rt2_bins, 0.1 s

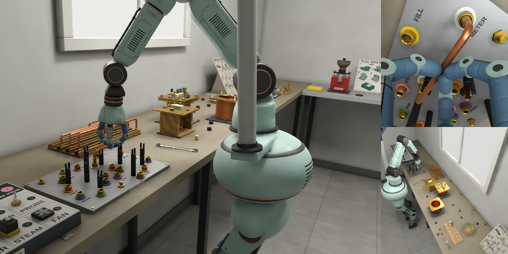R 368 273 909, 6 2 -100, -100 0 -6, 2, tips 0 -12 131, 5 5 132, -5 5 132. Base. Camera -363 1100 1306, 45 -85 -28, -88 -48 5

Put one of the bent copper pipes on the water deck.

0 128 128 126 128 128 128 240 128 128 128 128 128 128 128 128 128 128 128 128
